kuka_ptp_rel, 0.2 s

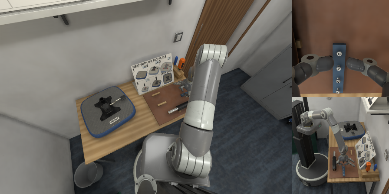R joints 9 57 -7 90 5 38 -65, 644 -145 58, 3 2 -100, 87 49 4, 20, tips 0 -23 157, 30 125 157, 0 20 160, -30 125 157. Torso joints 855. Base. Head 5 57. Camera 9 163 930, 54 5 -84, 9 -100 0

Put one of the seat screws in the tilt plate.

PTP_REL {A1 -0.30, A2 1.03, A3 -0.08, A4 -0.33, A5 -0.01, A6 -1.05, A7 0.30}
